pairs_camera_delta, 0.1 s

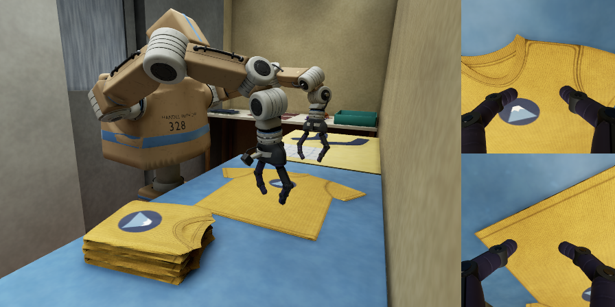R 109 105 712, 10 92 37, -57 -25 78, 50, tips 0 -34 146, 0 33 146. L 310 13 1063, -11 99 9, 77 14 -62, 50, tips 0 34 146, 0 -33 147. Base. Camera 1169, 2 -97 -26

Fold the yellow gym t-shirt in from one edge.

R: position x=+12 y=+20 z=-5 rotation rx=+0.2 ry=-6.4 rz=-3.3 grip=+1 thumb thumb_x=+0 thumb_y=+0 thumb_z=+0 index index_x=+0 index_y=+0 index_z=+0 | L: position x=+9 y=+18 z=+2 rotation rx=+0.0 ry=-8.5 rz=-1.1 grip=+1 index index_x=+0 index_y=+0 index_z=+0
